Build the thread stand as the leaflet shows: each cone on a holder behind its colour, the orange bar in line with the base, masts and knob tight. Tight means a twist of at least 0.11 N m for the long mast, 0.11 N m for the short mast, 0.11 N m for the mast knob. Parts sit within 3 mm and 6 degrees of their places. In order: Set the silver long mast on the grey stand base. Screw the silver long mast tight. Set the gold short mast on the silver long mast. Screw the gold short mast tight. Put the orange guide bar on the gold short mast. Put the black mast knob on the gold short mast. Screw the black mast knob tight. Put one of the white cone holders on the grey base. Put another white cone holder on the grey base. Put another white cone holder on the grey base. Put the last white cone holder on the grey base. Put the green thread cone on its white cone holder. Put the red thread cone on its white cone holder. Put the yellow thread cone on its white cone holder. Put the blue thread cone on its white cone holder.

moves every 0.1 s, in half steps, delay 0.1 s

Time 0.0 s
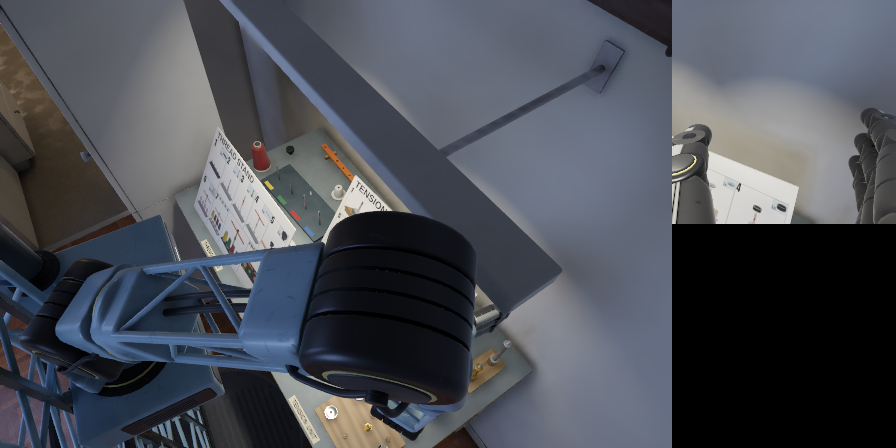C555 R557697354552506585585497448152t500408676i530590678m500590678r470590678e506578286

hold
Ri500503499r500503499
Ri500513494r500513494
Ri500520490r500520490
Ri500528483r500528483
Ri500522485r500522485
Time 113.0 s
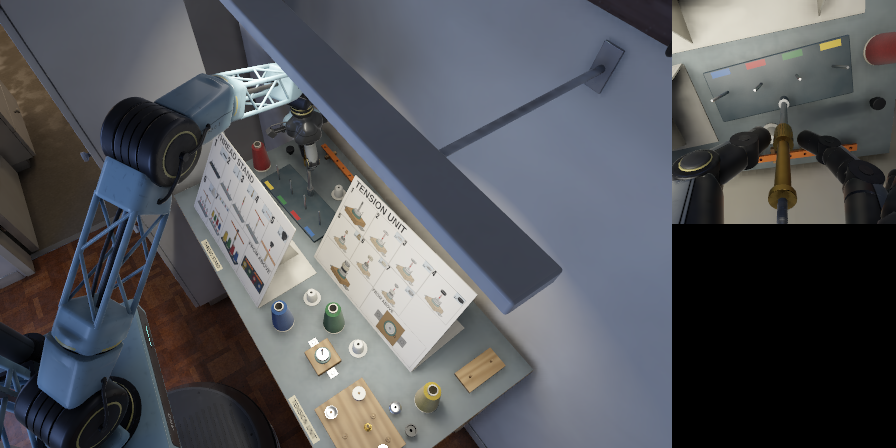C555 R471745474500600500448500585028t500473676i530624657m500525678r470625657e425631378

R500502500500408500500e524502488
R498500499500408500500
R498498499500408500500
R501500498500408500500
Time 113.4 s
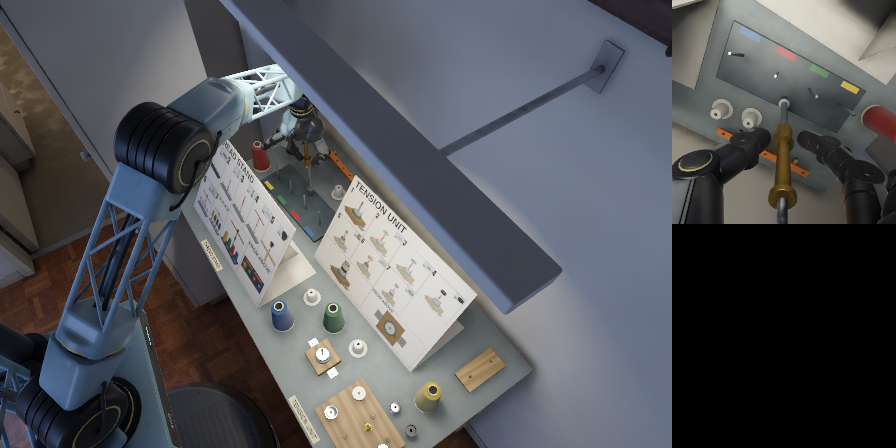C555 R471745474500600500409500541028t500473676i530624657m500525678r470625657e429631376

R501502498500408500500
R500500500500406500500
R500498500500406500500
R501498498499416502500
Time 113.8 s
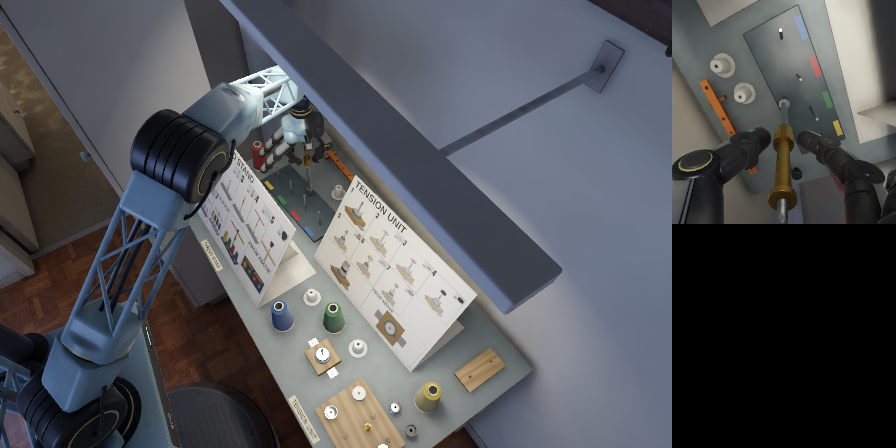C555 R471745474501600500403501474028t500473676i530624657m500525678r470625657e436633373

R501500498499444502500
R500502500500472500500t500502500m500497500
Rt500505500m500494500
R498498499500502500500
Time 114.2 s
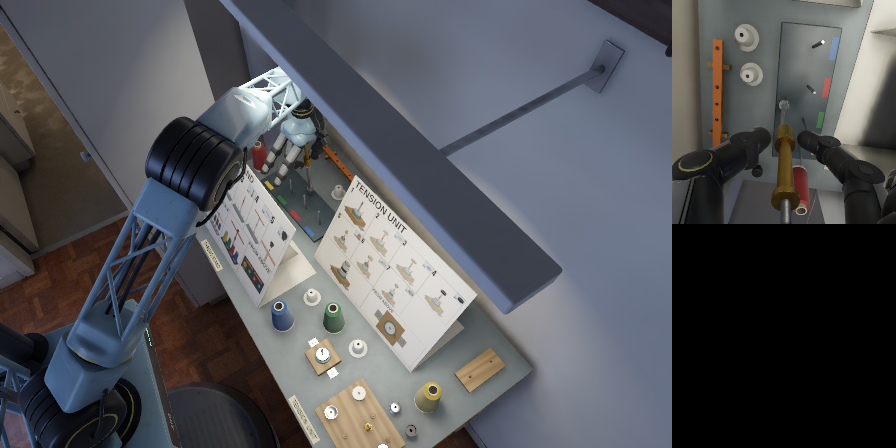C555 R471745474500600500425500434026t500474676i530624657m500524678r470625657e440634371

R500498500500506500500t500501500m500498500
R500500500500516500500t500505498i500498502m500492497r500499501
R500500500500546500500t500509497i500493506m500486495r500494505
R500500500500576500500i500493506m500486495r500492507e471490513
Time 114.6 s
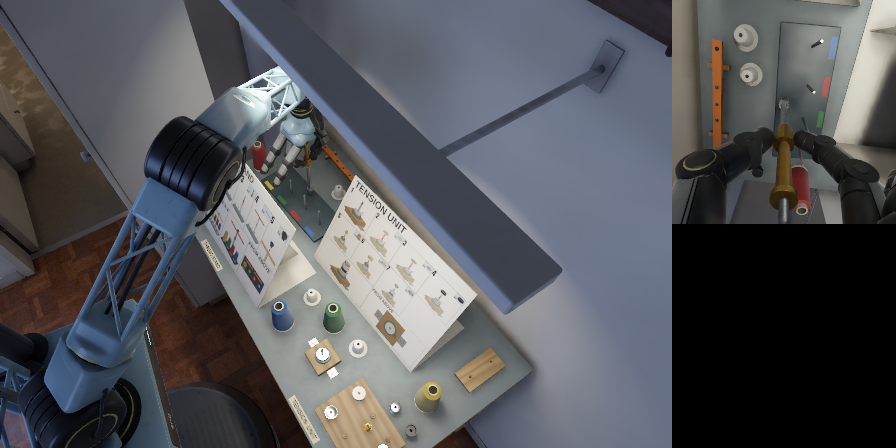C555 R471745474500600500419500442018t500478675i530624658m500519678r470624657e439634371

R500498500500590500500t500509497i500492506m500486495r500492506
R500498500501594498500i500492506m500487495r500492506
R502498501501594498500t500508498i500492506m500488496r500492506
R500498500500592500500t500507498i500492505m500489496r500492505
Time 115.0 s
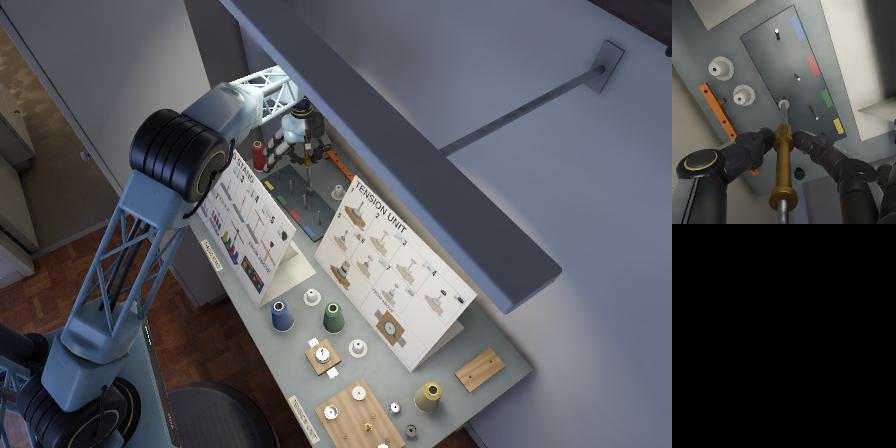C555 R471746474500600500400500495016t500479675i530615664m500518677r470615665e433632374

R500498500500592500500i500492505r500492505
R500498500500592500500t500506498i500492505m500490497r500493504
R500498500500592500500i500492505m500491497r500492505
R502498501500594500500i500492505r500493504
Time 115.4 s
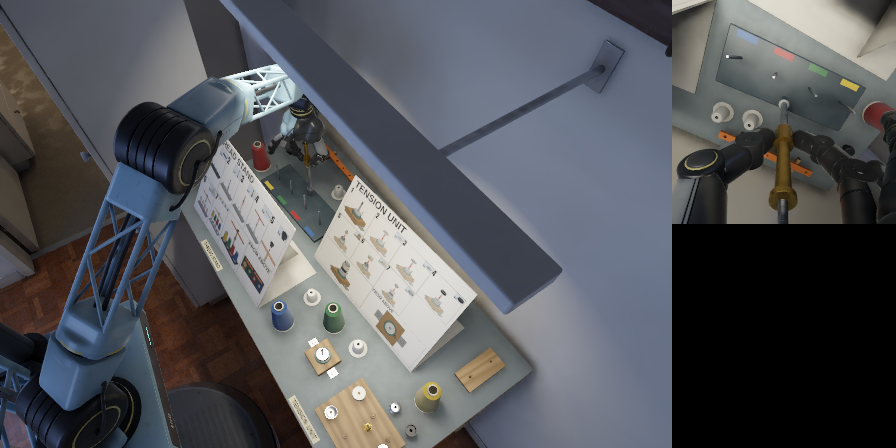C555 R471745474500600500425500566016t500479676i530605672m500518678r470605671e426631378

R500498500500594500500t500505498i500494503m500492497r500494503e464498519
R500498500500592500500r500498501
R500498500500592500500m500493497r500498501
R500498500500592500500t500505498i500499500
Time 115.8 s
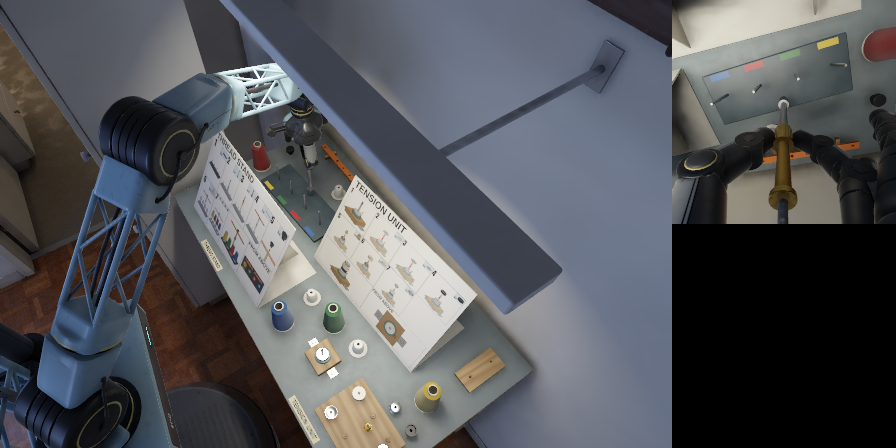C555 R471745474499600500484500599016t500478676i530597675m500518678r470599675e420631381

R500498500501592498500i500499500r500499500
R500498500501592498500
R501498498500594500500t500507498i500499501m500492497r500499500
R500498500500594500500i500499501m500491497r500497501
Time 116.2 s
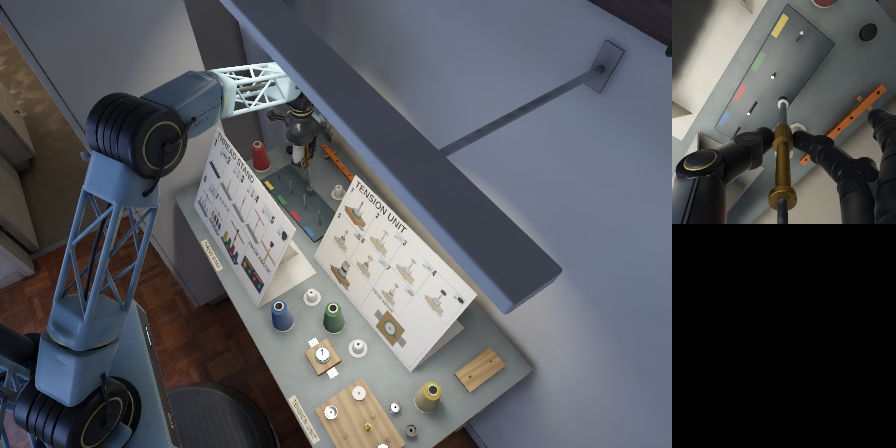C555 R471745474500600500550500586016t500478676i530596676m500518678r470598675e414631384

R500498500500592500500
R500498500500592500500
R500498500500592500500i500499500e466508520
R500498500500592500500m500492497
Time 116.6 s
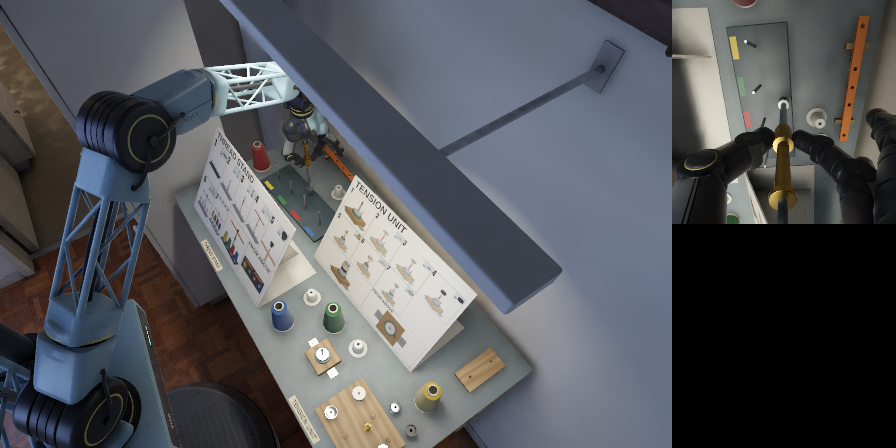C555 R471746474500600500590500543016t500478676i530595676m500518678r470595676e410632387

R500498500500592500500t500506498m500493498
R500498500500594500500
R500498500501594498500t500505498i500501499m500494498r500501500
R500498500501592498500i500502499r500502499
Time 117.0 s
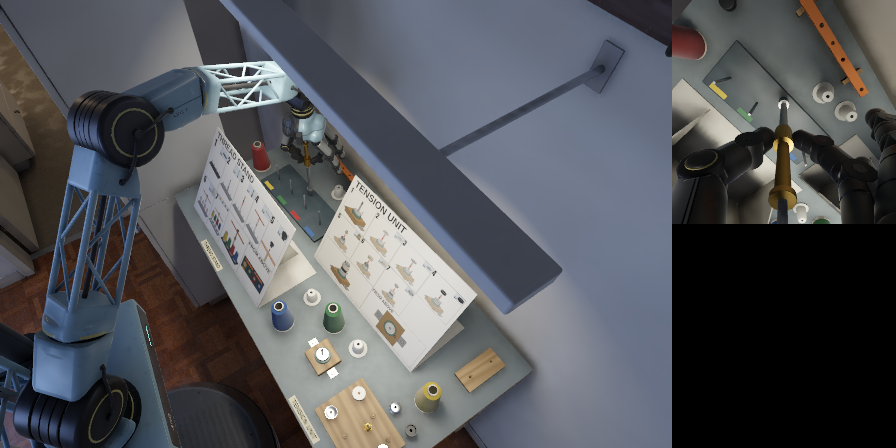C555 R471746474500600500594500467016t500479676i530594676m500518678r470595676e402634391

R500498500500592500500i500504498m500494498r500503499
R500498500500592500500i500504498r500504498
R500498500500594500500i500504498r500504498e469518519
R500498500500594500500
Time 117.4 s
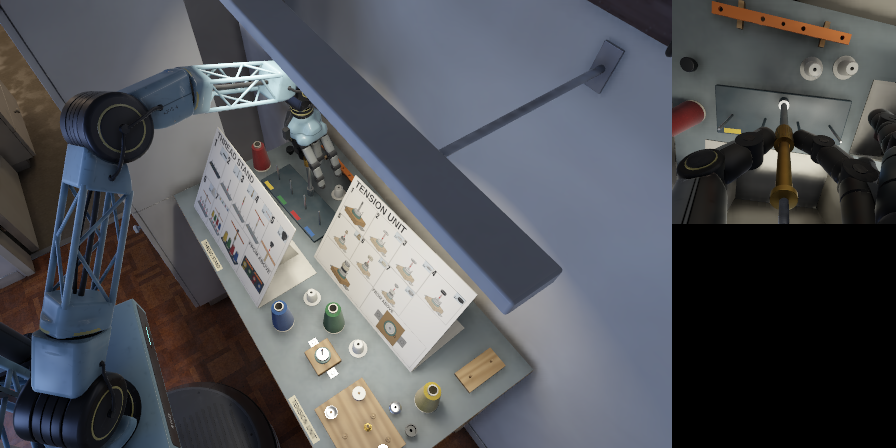C555 R471745474500600500553500415017t500479676i530598674m500519678r470598675e396637395

R500500500500588500500t500504499m500492497
R500498500500562500500
R498498499500532500500m500491497
R500500500500512500500m500492497r500499500
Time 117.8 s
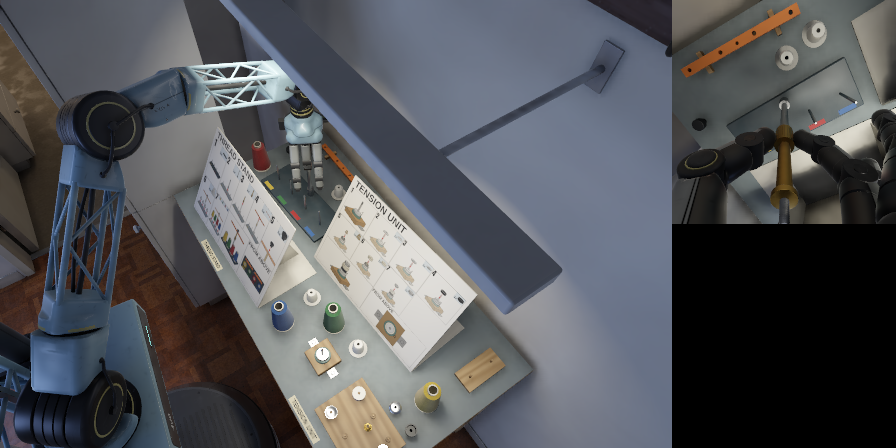C555 R471745474500600500504500400017t500479675i530600674m500519678r470600674e392640397

hold
Rt500503499
R498498499i500501500m500493497r500502500
Rt500502499m500494498
R500498500500502500500t500501500m500498500r500499500
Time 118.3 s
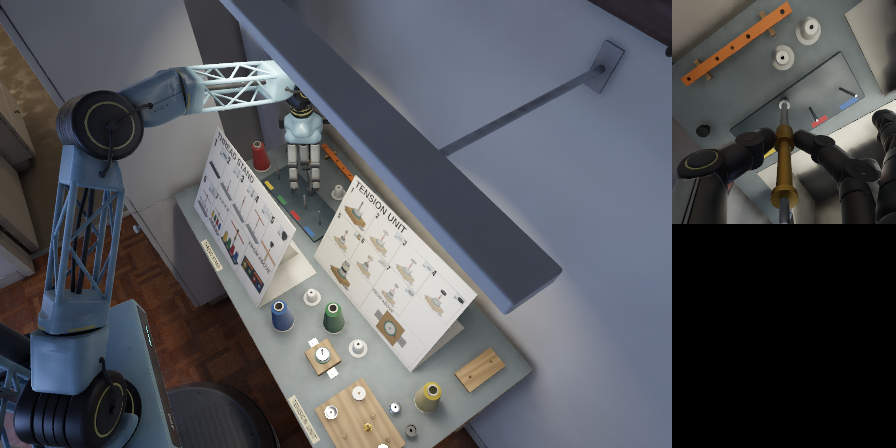C555 R471745474500600500498500400017t500479676i530601673m500520678r470601673e392640398

Rt500499500i500499500m500501500
R500500500500500500500
R498500499500492500500t500499500
R501500498500472500500t500499500m500501500
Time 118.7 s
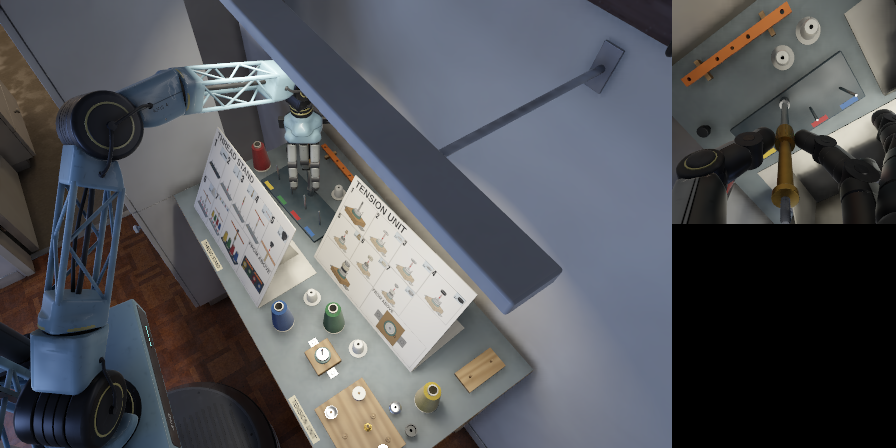C555 R471745474500600500499500400020t500478676i530600674m500521679r470599674e392640398

R501498498500450500500t500497500m500503500
R501500498500430500500t500496500m500504500
R500500500500414500500i500508496r500509496e519486487
R500500500500408500500i500514492r500513492
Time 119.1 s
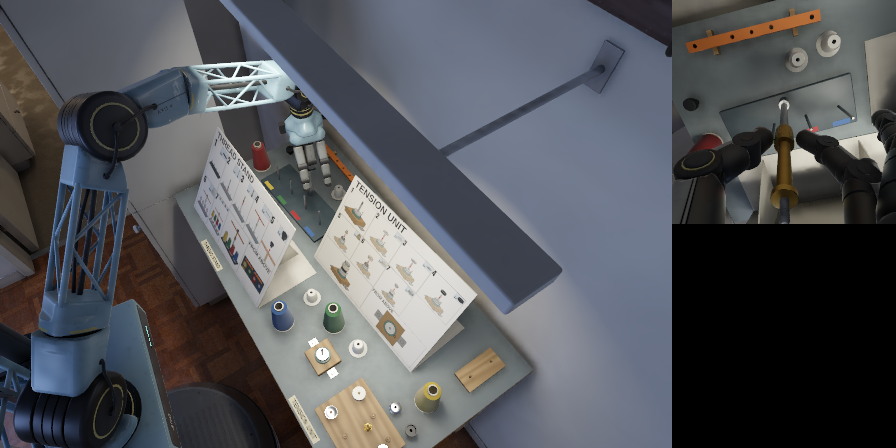C555 R471746474500600500538500408025t500475676i530600673m500524679r470599674e395638396

R500498500500408500500i500516490m500500499r500515490
R501500498500408500500t500499500i500515490r500514490
R501500498500406500500i500512491
R500500500500406500500r500506496
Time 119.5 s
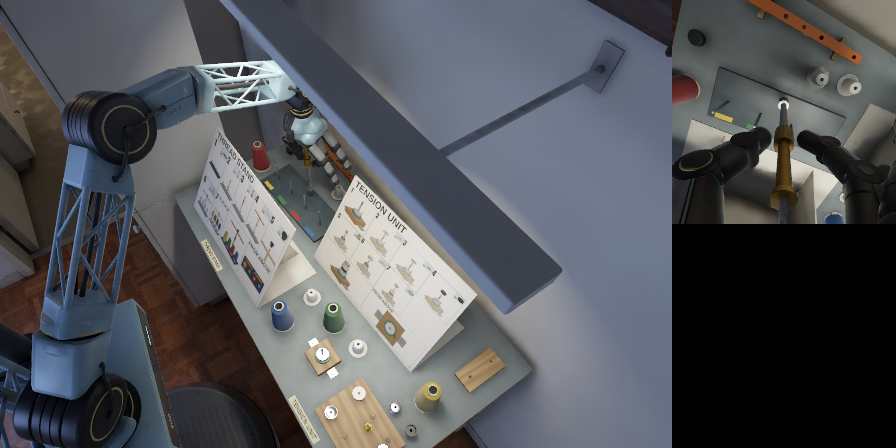C555 R471746474500600500592500461027t500474676i530621661m500525678r470618662e402634391

R500498500500408500500i500504497r500505497
R500498500500408500500r500504497
R501500498499408502500r500504497e525496486
R498500499499408502500i500502498r500501499
